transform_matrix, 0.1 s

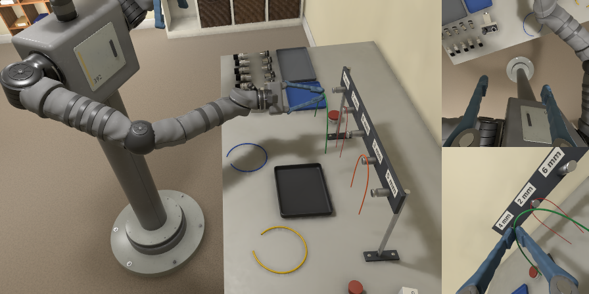R 775 199 1052, 88 47 0, 35 -66 -67, 3. L 303 154 1275, 0 0 -100, 2 -100 0, 124. Camera 969 -689 1752, -39 58 -71, 88 46 -11
right matrix: 0.313 0.354 0.881 0.775 -0.587 -0.657 0.472 0.199 0.746 -0.665 0.002 1.052; gripper: 0.003
left matrix: 1.000 0.021 -0.001 0.303 0.021 -1.000 -0.001 0.154 -0.001 0.001 -1.000 1.275; gripper: 0.124

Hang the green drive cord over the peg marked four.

right matrix: 0.314 0.353 0.881 0.767 -0.587 -0.657 0.473 0.248 0.746 -0.666 0.000 1.053; gripper: 0.000
left matrix: 1.000 0.021 0.000 0.303 0.021 -1.000 -0.002 0.154 0.000 0.002 -1.000 1.275
